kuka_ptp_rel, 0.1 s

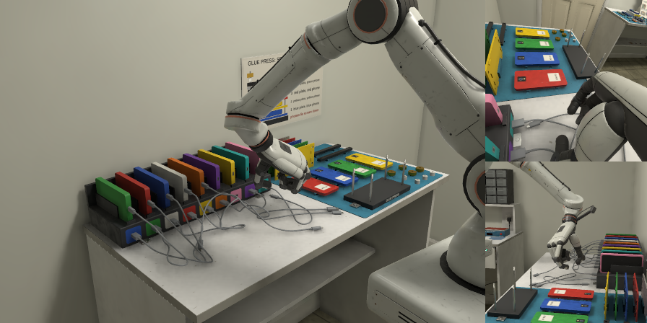R joints -16 37 94 -62 78 140, 666 12 58, 35 -8 -93, -42 -90 -8, 27, tips 24 32 155, 23 100 156, 9 61 106, -14 56 93, -31 57 83. Torso joints 518. Base. Camera -288 748 572, 79 -51 -34, -55 -84 -2

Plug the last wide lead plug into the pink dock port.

PTP_REL {A1 0.80, A2 0.69, A3 -1.68, A4 1.48, A5 3.15, A6 0.56}
GRIP(26.9)
